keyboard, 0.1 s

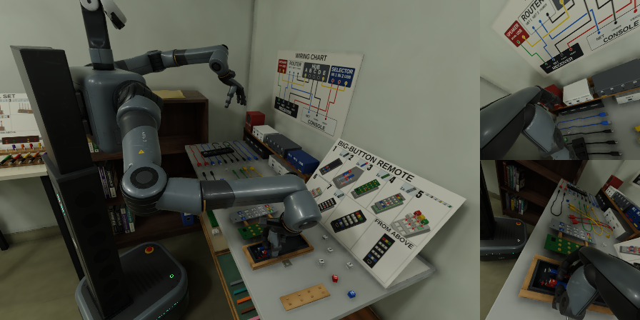R 119 537 484, -11 97 -20, -9 19 98, 0, tips 17 33 108, 25 54 109, 6 45 65, -13 41 58. L -8 251 1148, 0 100 0, -68 0 -73, 96, tips 17 13 122, 29 -106 123, 6 -107 125, -18 -107 121. Camera 555, 3 44 90, 100 -6 0

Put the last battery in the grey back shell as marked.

R> z4 thumb 0 -2 0 index 0 2 0
